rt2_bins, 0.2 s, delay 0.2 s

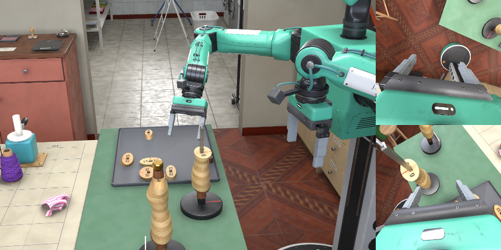R 583 -64 1046, 33 55 -77, 86 -51 1, 88. L 431 417 1227, 0 0 -100, 0 -100 0, 110. Base. Camera 907 1199 1714, -23 -87 -44, -97 26 -1

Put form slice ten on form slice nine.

0 140 111 115 128 128 90 52 128 128 128 128 128 128 0 128 128 128
